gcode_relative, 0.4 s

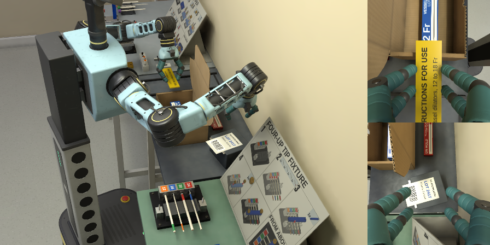R 390 -408 231, 12 41 -91, 96 -28 0, 51, tips 19 -34 131, 19 33 131, -19 33 131, -19 -33 131. L 359 28 126, -8 -39 -92, -97 25 -2, 34, tips 19 25 131, 19 -25 131, -19 -27 131, -19 27 131. Base. Camera -371 -1390 1157, 38 68 -62, 88 -48 2

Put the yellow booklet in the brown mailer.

T1 G91 G1 X0.1 Y-0.3 Z-0.2
T2 G91 G1 X-22.8 Y-84.0 Z3.8 A2.3 B0.0 C-0.4 S34.4
T2 M100 (middle) 0.0 1.2 -0.2
T2 M100 (ring) 0.0 -1.2 -0.3
